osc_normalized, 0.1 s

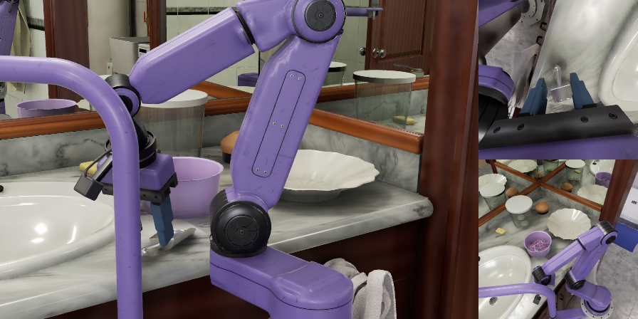R 98 245 1085, 30 -6 -95, 20 98 0, 42. Camera -767 -50 1437, 95 18 -26, 19 -98 2

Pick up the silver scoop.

[-0.002, 0.001, -0.045, 0.000, 0.000, 0.000, 0.11]
